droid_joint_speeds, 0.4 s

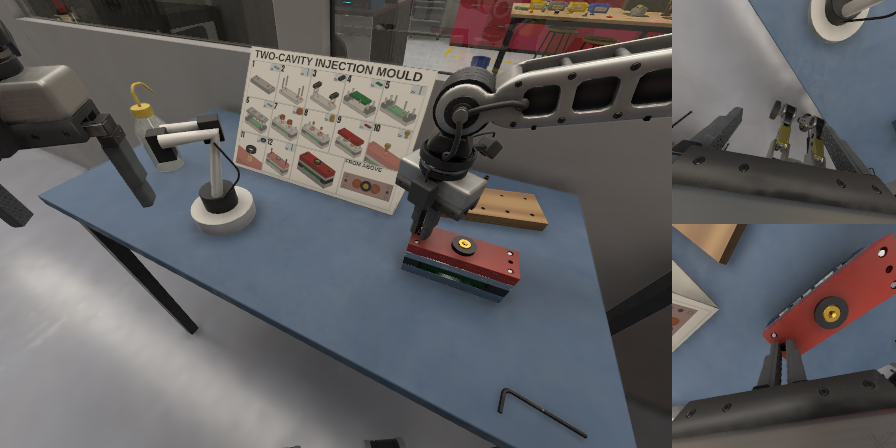R joints 114 41 -119 109 -76 73 115, 419 -170 929, 0 1 -100, -81 -59 0, 8. L joints 120 62 -95 118 -67 103 -111, 349 250 1071, 0 0 -100, 20 -98 0, 110. Torso joints 379. Base. Camera 121 -5 1253, 70 -5 -71, -6 -100 0

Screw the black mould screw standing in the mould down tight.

[0.12, -0.06, -0.15, -0.01, 0.08, -0.10, 1.73, 1.00, 0.00, 0.00, 0.00, 0.00, 0.00, 0.00, 0.00, 0.00, -0.001, 0.000, 0.000, 0.000]
